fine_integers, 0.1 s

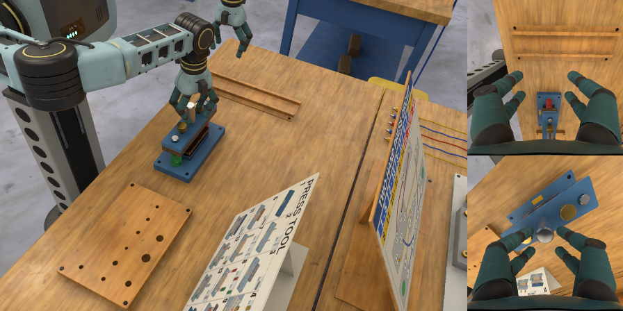R 434 -7 160, 0 0 -100, 53 85 0, 33, tips 19 -25 131, 19 25 131, -19 25 131, -19 -25 131. L 398 263 191, 0 0 -100, 100 1 0, 66, tips 19 41 131, 19 -41 131, -19 -41 131, -19 41 131. Camera 791 -629 803, -24 62 -74, 90 43 7
43424,-673,16010,-8597,-30189,29,3341,1870,-2466,13117,1857,2495,13135,-1857,2453,13083,-1857,-2452,13110,39784,26335,19083,22131,22297,24,6604,1904,4125,13060,1857,-4099,13108,-1857,-4105,13113,-1857,4120,13101

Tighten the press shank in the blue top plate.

43499,-595,16072,-7394,-30532,-42,3335,1870,-2449,13113,1857,2581,13135,-1857,2458,13077,-1857,-2416,13123,39754,26318,19098,22132,22294,20,6675,1902,4190,13056,1857,-4105,13108,-1857,-4096,13115,-1857,4100,13103
